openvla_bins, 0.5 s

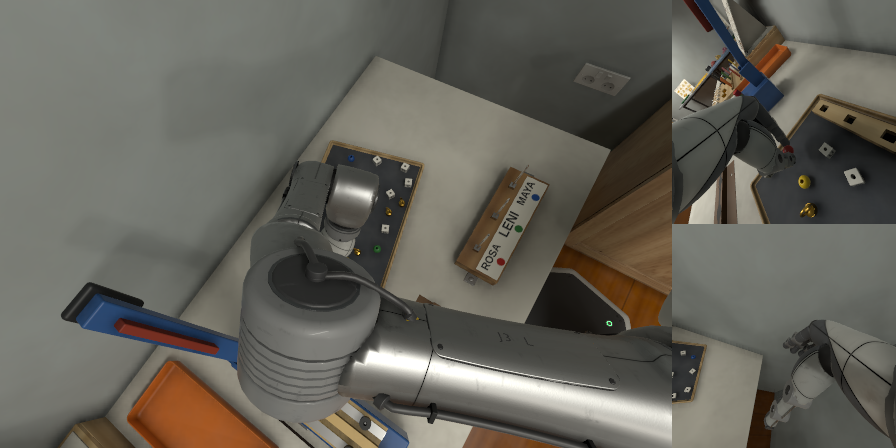R 226 -400 455, 13 34 93, -63 -70 34, 104, tips 9 -10 133, 25 112 135, 7 113 135, -11 113 131. L -16 97 745, 19 38 90, 66 -73 18, 4, tips 16 -36 134, 17 -64 136, 7 -48 69, -11 -45 62. Camera 778, -13 -34 -93

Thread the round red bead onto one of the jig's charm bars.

128 128 128 128 128 128 255 128 128 128 128 128 128 128 128 128 128 128 128 117 126 132 83 179 117 0 129 128 128 128 128 128 128 128 128 128 128 128
